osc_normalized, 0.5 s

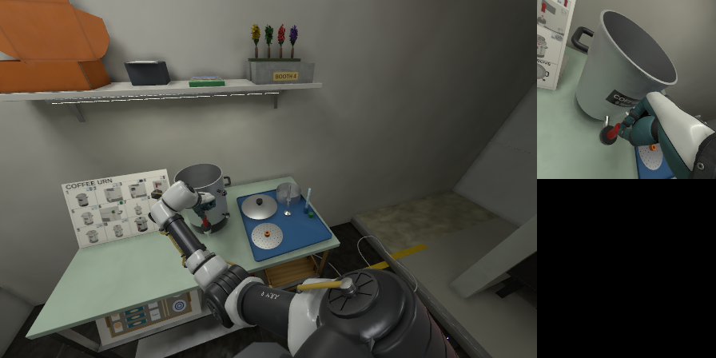R 610 -256 201, 2 0 -100, 59 -81 2, 0, tips 14 38 125, 17 48 125, 6 43 73, -10 40 64, -22 39 58. Base. Head -46 35. Camera 57 -64 748, 56 -59 -58, -72 -69 1

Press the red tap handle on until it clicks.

[0.014, -0.006, -0.013, 0.000, 0.000, 0.000, 1.00, 0.001, 0.010, -0.002, 0.000, -0.002, 0.003, 0.000, 0.000, 0.008, 0.000, 0.000, 0.000, 0.000, 0.000, 0.000, 0.000, 0.000, 0.000, 0.000, 0.000]
